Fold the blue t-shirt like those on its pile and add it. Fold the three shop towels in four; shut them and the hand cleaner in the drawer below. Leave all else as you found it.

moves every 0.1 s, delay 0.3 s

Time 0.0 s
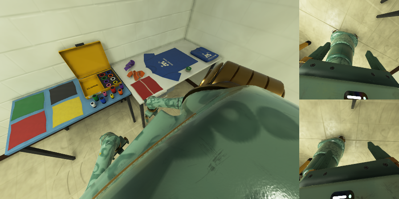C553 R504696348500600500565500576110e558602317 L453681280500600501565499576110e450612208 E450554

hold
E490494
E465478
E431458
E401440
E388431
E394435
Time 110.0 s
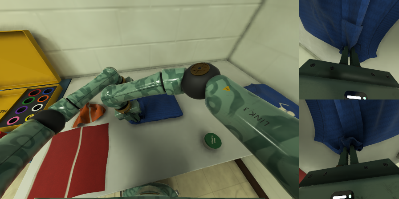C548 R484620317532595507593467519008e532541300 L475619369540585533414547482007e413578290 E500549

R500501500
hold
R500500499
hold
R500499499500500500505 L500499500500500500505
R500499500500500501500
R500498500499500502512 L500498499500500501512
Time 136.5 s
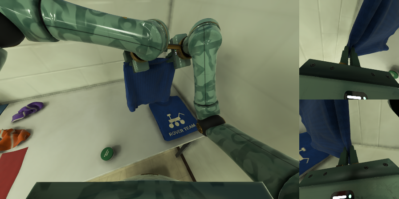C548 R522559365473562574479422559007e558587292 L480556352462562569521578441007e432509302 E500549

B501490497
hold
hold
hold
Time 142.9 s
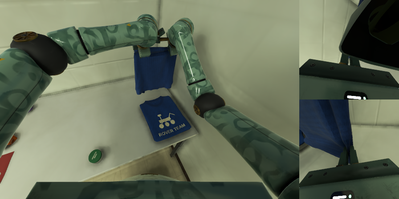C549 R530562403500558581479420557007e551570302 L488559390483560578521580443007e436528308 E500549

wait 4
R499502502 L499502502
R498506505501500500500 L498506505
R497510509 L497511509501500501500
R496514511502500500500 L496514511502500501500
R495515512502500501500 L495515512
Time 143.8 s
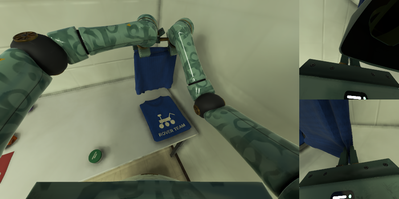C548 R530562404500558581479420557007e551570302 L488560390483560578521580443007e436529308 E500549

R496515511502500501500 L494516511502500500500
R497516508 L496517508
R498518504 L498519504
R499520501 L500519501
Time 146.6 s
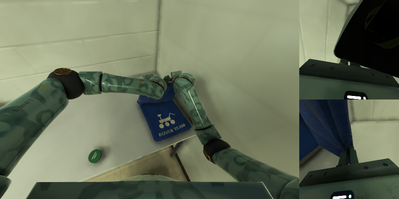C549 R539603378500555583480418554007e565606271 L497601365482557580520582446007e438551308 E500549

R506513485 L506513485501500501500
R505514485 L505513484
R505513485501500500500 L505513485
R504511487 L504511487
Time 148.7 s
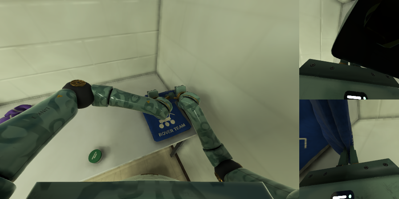C549 R544616364499554584481418553007e572612256 L502614351482556581519583447007e443561306 E500549

R505514485 L505514485501500500500e508509496
R505514486 L505514485502500500500
R506514486501500501500 L505514485
R506515485 L506514485
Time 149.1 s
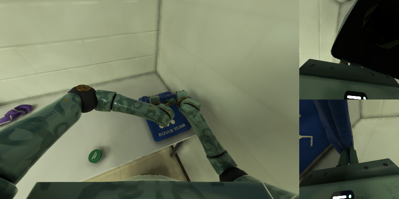C548 R545621359499553585481417552007e575614249 L503619346481555581518583448007e445565304 E500549

R505514485 L505513485501500501500
R505514485501500500500 L505514485
R505514485502500500500 L505515485501500500500
R506514486 L505514485501500500500
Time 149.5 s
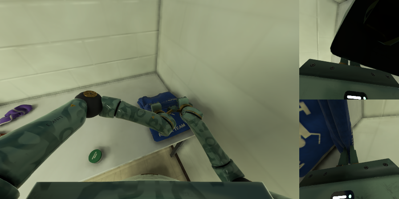C548 R548627353499552585482416551007e579614242 L506625340481554582518584449007e449570302 E500549

R506514486501500500500 L505513485
R505514485501500500500 L505514485501500500500
R505514485e502501481 L505514485502500500500e510510493
R505514485501500501500 L506514485
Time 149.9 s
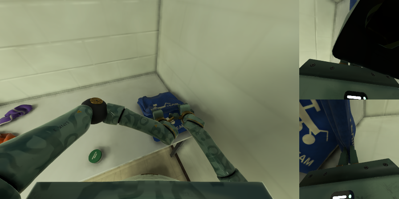C548 R550633347499551586482415550007e582614234 L508631334481553583518585450007e452576298 E500549

R505514485 L506514485501500501500
R506514485502500500500 L505514485501500501500
R506514485503500500500 L505514484502500501500
R505514485503500501500 L505513485502500501500
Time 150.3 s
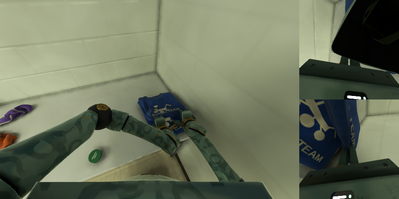C548 R552639341498550587483415549007e583614227 L510637328481551584518586452007e456580295 E500549

R505514485502500501500 L505513485502500501500
R505514485502500501500 L505513485502501501500
R505513485503500501500 L505514485503501500500
R505513485 L505513485503500500500e506518482
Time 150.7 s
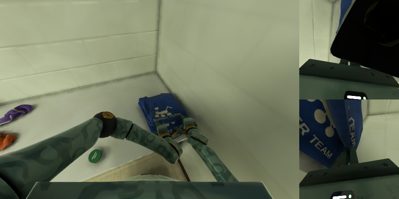C548 R554645335498547588483413546007e584613220 L512643322480549585516587454007e460586290 E500549

R505514485503500500500 L505514484502500501500e504521478
R505513486504500501500 L505513484503500501500e504520477
R505512486504501501500 L505512485504500501500e506518477
R504510488503501501500 L504510488504501501500e505514481
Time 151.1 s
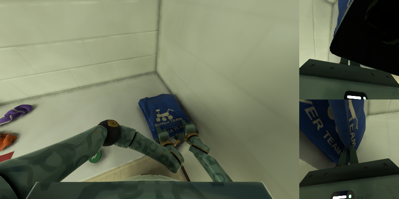C548 R556651329497545589484411544007e582612212 L514648316480546587516589457007e462593283 E500549

R503507491503500501500 L503507491503501501500e504509486
R502504495 Le502505492
L501501498
hold
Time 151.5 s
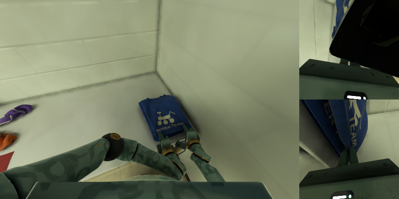C548 R558656324497540592486409539007e576612207 L516653311479541589514591461007e464599275 E500549

hold
hold
hold
hold
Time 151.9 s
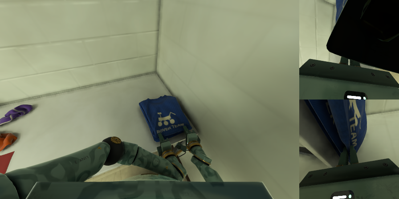C548 R558656323496538592486408538007e576612206 L517654310479540589514591462007e464599274 E500549

hold
R500500499499500500507
R500499499499500500510 L500499500500500500510
R500496500499500500509
R500497500499500499506 L500499500500500501510
R500496500
R500497500 L500499500
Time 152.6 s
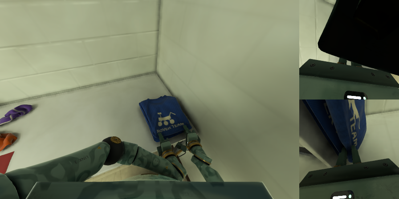C548 R558655324496539592487408538017e577612206 L517654310479540589514591462017e464599274 E500549

hold
hold
hold
hold
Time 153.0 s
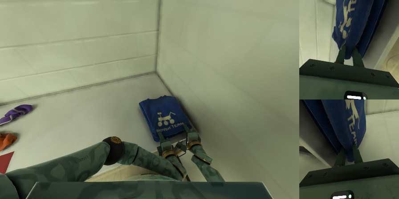C548 R558654324496539592486409538022e578612206 L517654310479540589513592462022e464599274 E500549

R500499500
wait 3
B497499500
B487496500
B473493500
B462490500
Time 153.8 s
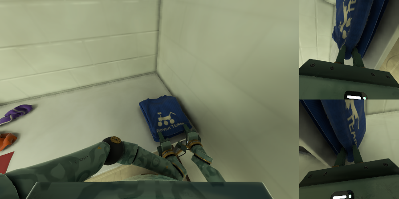C549 R558654324496539592486409538022e578612206 L517654310479540589513591462022e464599274 E500549

B456489500
B455489501
B460490501
B471492500
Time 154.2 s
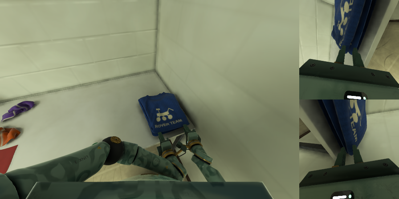C548 R558654324496539592486409538022e578612207 L517654310479540589513592462022e464599275 E500549

B485496500
hold
hold
hold
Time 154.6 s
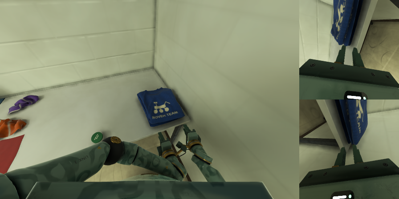C548 R558654324496539592486409538022e578612208 L516653310479540589513592462022e464599275 E500549

hold
hold
hold
R498497500499501500503 L493497502497501500503
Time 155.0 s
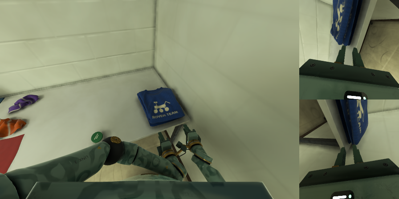C548 R558654324496539592486409538022e578612206 L516654310479540589513592462022e464599274 E500549

R497493498498501501508 L486492503494503500508
R495488497497502502500 L477488505490504499500
R494485496496502503504 L472484507488505499504
R493484496496502503500 L468482508487506499500e454480530
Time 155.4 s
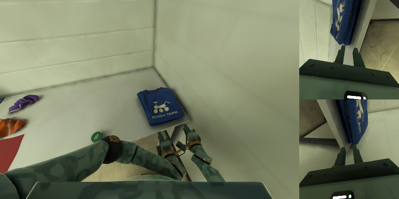C548 R558653323497540591487409540030e579611206 L514652310481544588512590458030e459599277 E500549

R493484496496502502505 L468482508486506499505
R493484496496503502500 L468482508486506500500
R493484496496503503506 L468482507486506500506
R493484496496503503500 L468482507486505499500e457466519
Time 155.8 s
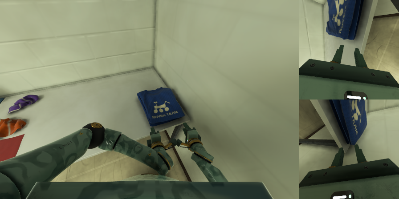C548 R555646322498545589492411545039e581611206 L502645313489560579509580441039e441591289 E500549

R493484496496502502505 L468482507486505499505e457463515
R493484496496502502500 L468481507486506500500e456462510
R493484497496503503500 L468482506485506500500e456463504
R496485500495502502500 L467486502485503499500e458468498
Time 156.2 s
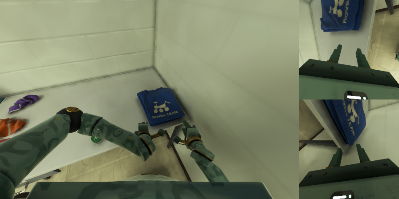C548 R552640320500551586497414551050e580611206 L489638316497574567504567426050e422578297 E500549

R499486503495501501500 L467490499484501499500e462472494
R500487505495500500500 L468493497484500500500
R500488505496500500500 L469494497485500500500
R500487505496500500500 L468493497485500500500
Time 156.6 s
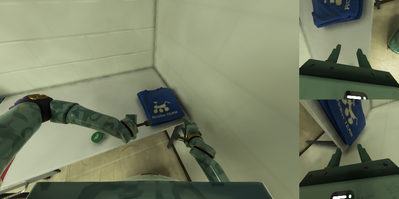C548 R550634320500556583500417556050e577612208 L475632317501587549500549413050e405564296 E500549

R500487504495500500500 L467493496484499500500
R500487505495500500500 L468493496484499500500
R500488505496500500500 L469493496485500500500
R500490504496500500500 L474494497487500500500
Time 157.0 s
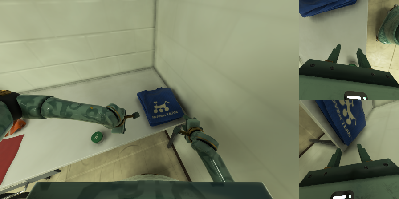C548 R550629322500562579500421562050e575614214 L462629315500596529499529404050e392556291 E500549

R500492502 L481496498491500500500
L490497499495500500500
hold
hold
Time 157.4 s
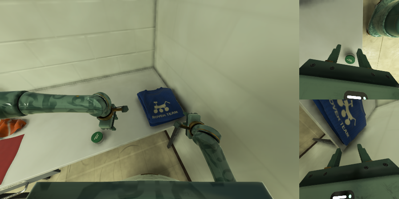C548 R550624323500566575500425566050e572616219 L451627314501599512499512401050e385551286 E500549

hold
hold
B499503501
B499506501
B499510502
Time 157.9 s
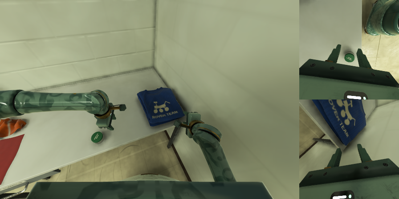C548 R550624323500566575500425566050e572616219 L450627314501599510499510401050e384551285 E500549

B499513503
R500499500 B498516504
B498519505
B498522506
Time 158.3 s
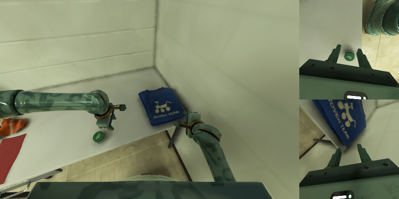C548 R550624323500566575500425566050e572616219 L450627314500599510499510401050e384551285 E500549

B497525506
B497528507
B497531508
B497534509
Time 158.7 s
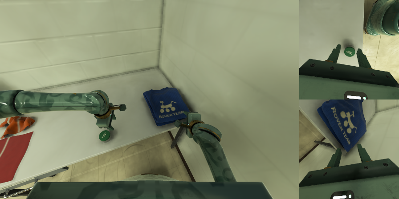C549 R550624323500566575500425566050e572616219 L450627314500599510499510401050e384551285 E500549

B496537509
B496539509
B495542510
B495544511
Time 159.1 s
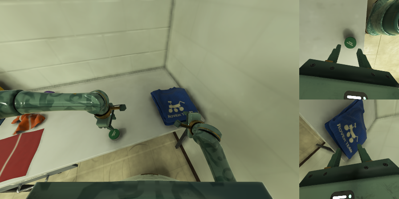C549 R550624323500566575500425566050e572616219 L450627314500600510499510401050e384551285 E500549

B495545512
B495548512
B494550512
B494552513
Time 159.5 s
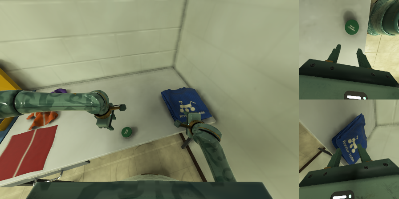C548 R550624323500566575500425566050e572616219 L450627314500599510499510401050e384551285 E500549

B494553514
B494554514
B494555513
B494556514
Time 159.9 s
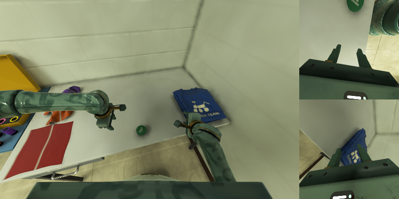C548 R550624323500566575500425566050e572616219 L450627314501599510499510401050e384551285 E500549

B494556514
B494557514
B494557514
B493558515
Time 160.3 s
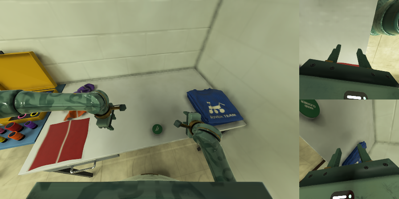C548 R550624323500566575500425566050e572616219 L450627314501599510499510401050e384551285 E500549

B493558514
B494557514
B494556514
R501500500499500500500 B494556514
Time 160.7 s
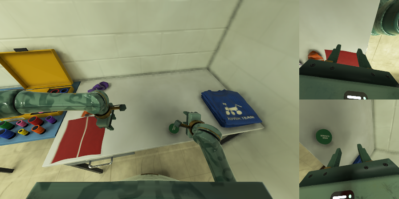C548 R550624323500566575500425566050e572616219 L450627314501599510499510401050e384551285 E500549

B494554514
B494554514
B494553513
B494551512
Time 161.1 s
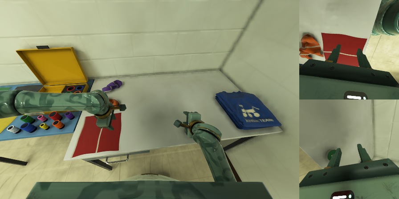C548 R550624323500566575500425566050e572616219 L450627314501599510499510401050e384551285 E500549

B494550512
B495547512
B495545512
B495544511
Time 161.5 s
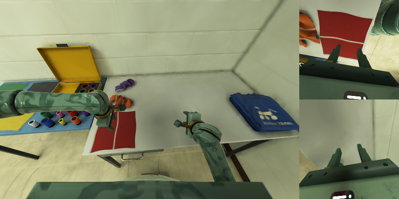C548 R550624323500566575500425566050e572616219 L450627314501599510499510401050e385551285 E500549

R500500500 B496541510
B496539509
B496537509
B496534509
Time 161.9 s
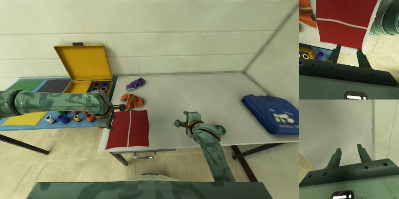C548 R550624323501566575500425566050e572616219 L450627314501599510499510401050e385551285 E500549

B497531508
B497528507
B498525506
B498522506
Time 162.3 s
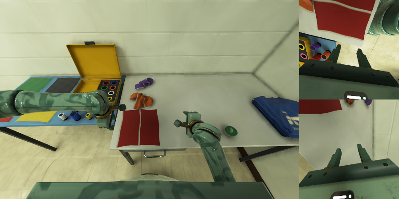C548 R550624324500566575500425566050e572616219 L450627314501599510499510401050e385551285 E500549

B498519505
B498516504
B499513503
B499510502
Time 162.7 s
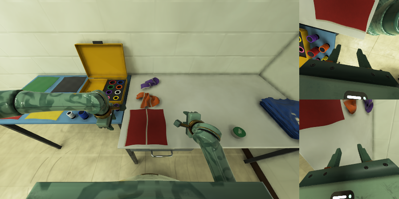C548 R550624323500566575500425566050e572616219 L450627314501599510499510401050e385551285 E500549

B499506501
hold
hold
hold
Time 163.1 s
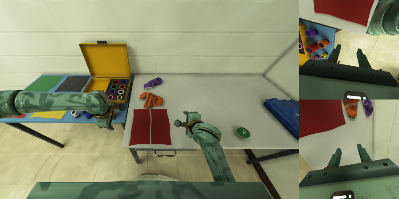C549 R550624323500566575500425566050e572616219 L450627314501599510499510401050e385551285 E500549

hold
hold
hold
Re521497507
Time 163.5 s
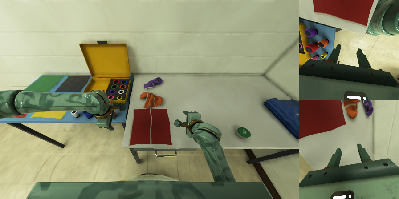C548 R550624323500566575500425566050e572616219 L450627314501599510499510401050e384551285 E500549

Re543492516
Re553487523
Re551483526
Re548479529
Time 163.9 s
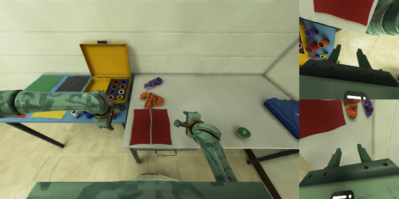C548 R550624324501566575500425566050e580615222 L450627314501599510499510401050e385551285 E500549

Re544476530
Re539474532
Re535473533
R500500499e530471533
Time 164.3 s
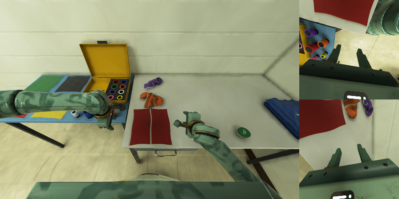C548 R550624324501566575500425566050e600607234 L450627314501599510499510401050e384551285 E500549

Re525471531
Re521470531
R500500500e517471530
Re513471529
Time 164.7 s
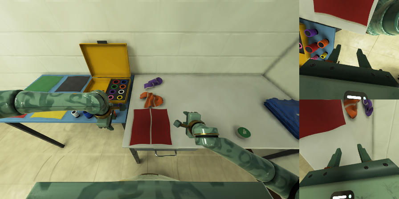C548 R550624323501566575500425566050e612595247 L450627314501599510499510401050e384551285 E500549

R501500500e508479520
Re504490509
hold
hold
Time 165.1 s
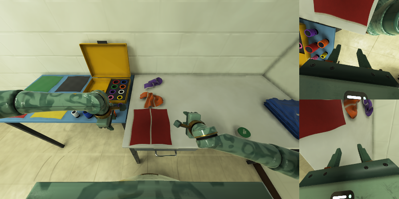C549 R550624324501566575501425566050e618585257 L450627314501599510499510401050e384551285 E500549

hold
R497504501497500500500 L503503502
R493508503493500500500 L507506506499500500500
R489512506489500500500 L511510510498500500500
R487515507486500500500 L513513512498500500500
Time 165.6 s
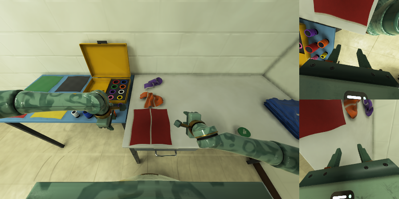C548 R550624324500566575501425566050e618584258 L450627314501599510499510401050e385551286 E500549

R485517507484500500500 L515515513498500500500
R484517507484500500500 L515514513498500500500
R485516506484500500500 L515514513498500500500
R485516506484500500500 L515514514498500500500
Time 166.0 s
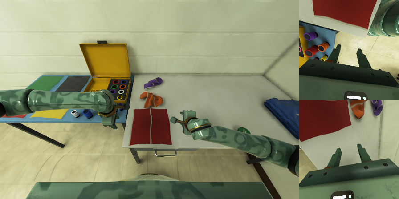C548 R546630326500578563501437578050e611587265 L455631318500600507499507400050e391554291 E500549

R485516507484500500500 L515515513498500500500
R485516507484500500500 L515515513498501500500
R485515506484500500500 L515514514498501500500
R485516506484500500500 L515515513498500500500
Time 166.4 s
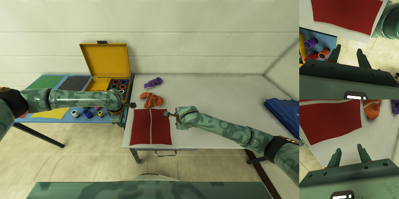C548 R539637329501590543501457590050e602589274 L461638324500600503499503400050e400558295 E500549

R486524507484500500500 L514523513
R487533508485500500500 L513533513
R488539508485500501500 L511539512
R490538507487500501500 L509539510
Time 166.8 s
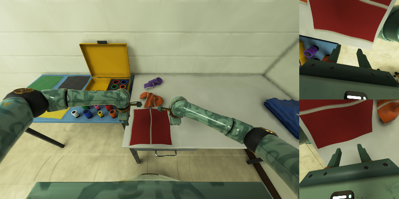C548 R533644332501598521501479598050e591590281 L468644330500600500499500400050e409563299 E500549

R494533504493500500500 L506533506
R498525501 L502526502
R501514499 L500513500
hold
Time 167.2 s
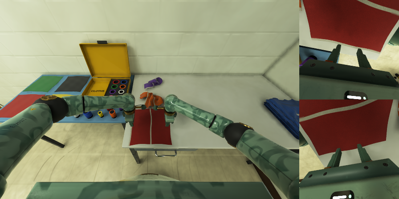C549 R528660335500600500501500600050e578592285 L472660334500600499499499400050e419573298 E500549

hold
L499500500
R500500500
R500503499 L500504498
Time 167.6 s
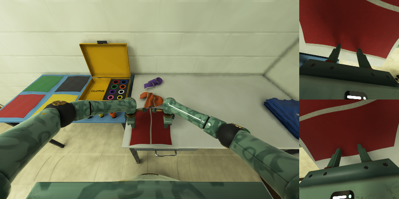C548 R528665335500600500501500600050e577593284 L473665335500600500499500400050e421575297 E500549

R500507498 L500507497
R500507498 L500507497
R500505499 L500504498
R500503500 L500502499
